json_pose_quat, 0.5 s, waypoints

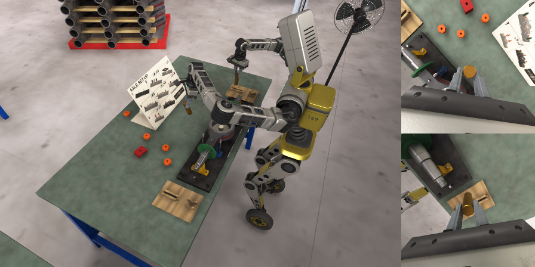R 432 -231 1023, 0 1 -100, 96 -30 0, 25. L 540 241 1091, 17 18 -97, 62 -78 -4, 25. Base. Camera 33 1084 1933, 30 -60 -74, -89 -46 1
{"right": {"position": [0.432, -0.231, 1.023], "rotation": [0.002, -0.805, -0.593, -0.003], "gripper": 0.025}, "left": {"position": [0.540, 0.241, 1.091], "rotation": [0.058, -0.938, -0.323, -0.113], "gripper": 0.025}, "base": [0.000, 0.000, 0.000]}

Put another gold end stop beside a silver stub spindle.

{"right": {"position": [0.389, -0.200, 1.001], "rotation": [0.001, -0.739, -0.674, -0.003], "gripper": 0.000}, "left": {"position": [0.427, 0.401, 1.105], "rotation": [0.127, -0.837, -0.517, -0.128], "gripper": 0.000}}
